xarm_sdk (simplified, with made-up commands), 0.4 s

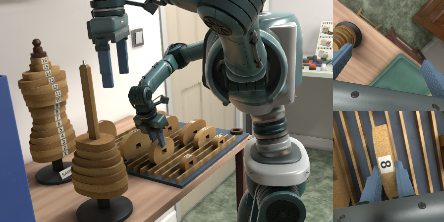R 350 -192 98, -16 -31 -94, -89 45 1, 21. L 316 327 468, 0 0 -100, 0 100 0, 110. Base. Camera 64 1143 654, 18 -94 -31, -98 -16 -8
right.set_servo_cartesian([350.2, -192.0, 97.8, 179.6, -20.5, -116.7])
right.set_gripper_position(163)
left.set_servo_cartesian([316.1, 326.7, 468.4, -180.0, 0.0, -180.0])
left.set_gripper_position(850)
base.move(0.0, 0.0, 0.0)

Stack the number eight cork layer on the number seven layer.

right.set_servo_cartesian([352.7, -171.6, 162.8, 172.9, -14.3, -121.2])
right.set_gripper_position(0)
left.set_servo_cartesian([316.0, 326.7, 468.5, -180.0, 0.0, -180.0])
base.move(0.1, 0.0, 0.0)
